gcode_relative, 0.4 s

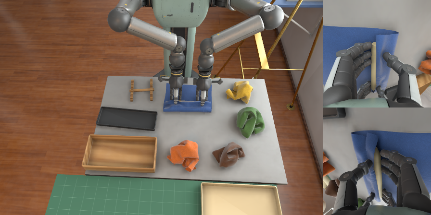R 532 -14 808, 41 -1 -91, -91 1 -41, 19, tips 0 -20 146, 23 16 146, 0 17 147, -23 16 147. L 539 127 810, 37 1 -93, 93 -3 37, 25, tips 0 22 146, 23 -19 147, 0 -20 147, -23 -20 147. Base. Camera 1269 -16 1870, -54 -6 -84, -5 100 -4

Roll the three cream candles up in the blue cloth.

T1 G91 G1 X-0.7 Y0.0 Z1.8 A0.4 B-5.6 C0.0 S20.3
T1 M100 (index) 0.0 1.3 0.5
T1 M100 (middle) 0.0 1.2 0.3
T1 M100 (ring) 0.0 1.3 -0.1
T2 G91 G1 X0.0 Y0.0 Z0.0 A0.0 B0.0 C0.0 S23.9
T2 M100 (thumb) 0.0 -0.7 -1.0
